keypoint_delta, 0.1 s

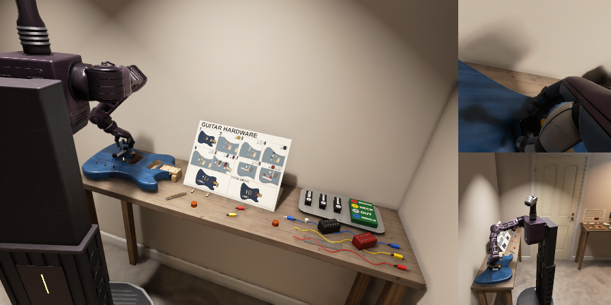R -479 572 1158, 0 100 0, 89 0 47, 29, tips 12 19 104, 20 60 105, 5 60 106, -8 34 53, -18 34 48. Base. Camera 657, 3 44 90, 100 -7 0

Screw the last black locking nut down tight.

R501500501512500478488500519t500500500i500500500m501500500r500500501l500500500 B500500500
